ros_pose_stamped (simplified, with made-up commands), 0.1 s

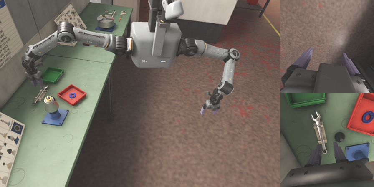R 102 -840 1042, 0 1 -100, 22 97 1, 40. L 298 444 917, 0 0 -100, 0 -100 0, 94. Base. Camera 1147 -259 2043, -68 12 -72, 9 99 8
right_pose: {position: {x: 0.1017, y: -0.8404, z: 1.0417}, orientation: {x: -0.113, y: -0.994, z: -0.004, w: 0.003}}
right_gripper: {position: 0.0402}
left_pose: {position: {x: 0.2978, y: 0.4440, z: 0.9170}, orientation: {x: 1.000, y: 0.000, z: 0.000, w: 0.000}}
left_gripper: {position: 0.0940}
base: {forward: 0.0000, left: 0.0000, turn_left: 0.000}

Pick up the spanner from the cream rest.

right_pose: {position: {x: 0.0817, y: -0.8540, z: 0.9979}, orientation: {x: -0.109, y: -0.994, z: 0.000, w: 0.000}}
left_pose: {position: {x: 0.2976, y: 0.4439, z: 0.9172}, orientation: {x: 1.000, y: 0.000, z: 0.000, w: 0.000}}
base: {forward: 0.0000, left: -0.0001, turn_left: 0.000}
